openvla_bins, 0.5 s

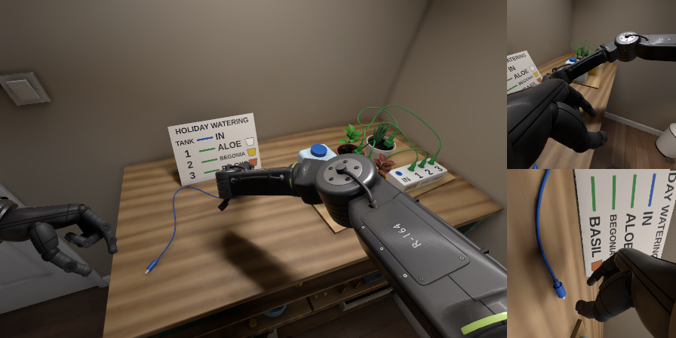R -2 42 768, 61 32 72, -45 -61 65, 15, tips 13 20 104, 13 59 106, 6 37 62, -9 33 56, -18 32 50. L -219 124 325, 62 77 12, -58 56 -59, 14, tips 13 -20 104, 13 -58 105, 5 -36 62, -8 -34 56, -18 -33 50. Base. Head -5 43. Camera 613, 0 -73 -68

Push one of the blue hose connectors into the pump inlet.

130 138 139 128 128 128 48 128 128 128 128 128 128 128 128 128 128 128 128 128 128 128 128 128 128 128 128 128 44 128 128 128 128 128 128 128 128 128 128 128 128 128 128 128 128 128 128 128 128
